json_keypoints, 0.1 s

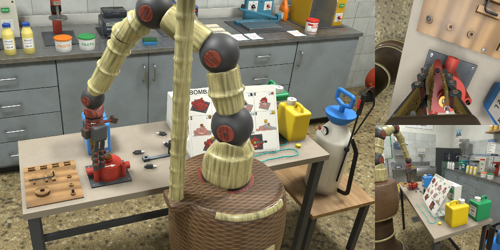R 387 370 85, -1 0 -100, 92 38 -1, 16. Base. Camera -930 528 1012, 81 -32 -50, -33 -94 6
{"arm": {"points": [387.5, 370.3, 205.0, 370.2, 363.5, 85.1, 403.1, 377.0, 84.9]}, "base": [0.0, 0.0, 0.000]}

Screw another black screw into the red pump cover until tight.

{"arm": {"points": [389.8, 371.3, 205.2, 379.5, 357.4, 85.1, 400.2, 386.3, 85.3]}, "base": [0.0, -0.1, 0.000]}
